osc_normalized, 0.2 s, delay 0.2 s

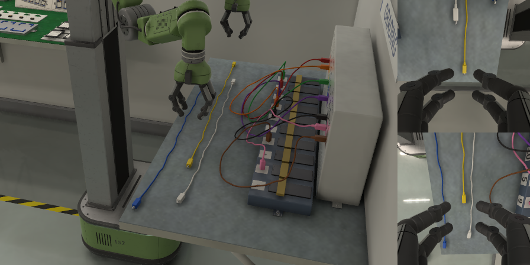R 358 -448 170, 0 0 -100, 100 -2 0, 36, tips 19 -26 146, 18 26 147, -18 26 147, -18 -26 146. L 370 187 152, 0 1 -100, -100 2 0, 28, tips 18 22 146, 18 -23 147, -18 -21 146, -18 21 146. Base. Camera 616 -1505 816, -18 81 -55, 97 23 2

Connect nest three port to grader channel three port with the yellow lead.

[0.001, 0.003, -0.102, 0.000, 0.000, 0.000, 0.73, 0.000, 0.036, -0.010, 0.000, -0.055, -0.013, 0.000, -0.054, -0.012, 0.000, 0.050, -0.013, -0.006, 0.003, -0.092, 0.000, 0.000, 0.000, 0.56, 0.000, 0.000, 0.000, 0.000, 0.000, 0.000, 0.000, 0.000, 0.000, 0.000, 0.000, 0.000, 0.000, 0.000, 0.000]
